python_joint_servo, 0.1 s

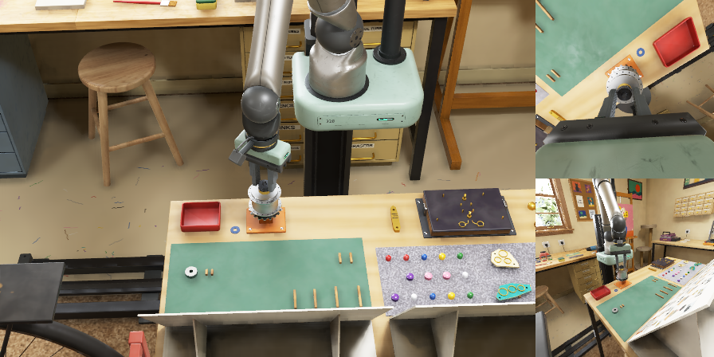R joints 46 22 22 120 -13 41 -165, 420 -192 126, 0 0 -100, -51 -86 0, 29. Torso joints 531. Base. Camera 1534 -172 1266, -70 -1 -71, 2 100 -3
arm.servo_j([0.801, 0.379, 0.390, 2.096, -0.223, 0.708, -2.874])
arm.gripper.move(0.029)
torso.move(0.531)
base.move(0.000, 0.000, 0.000)

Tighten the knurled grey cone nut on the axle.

arm.servo_j([0.810, 0.380, 0.400, 2.096, -0.228, 0.708, -2.910])
arm.gripper.move(0.001)
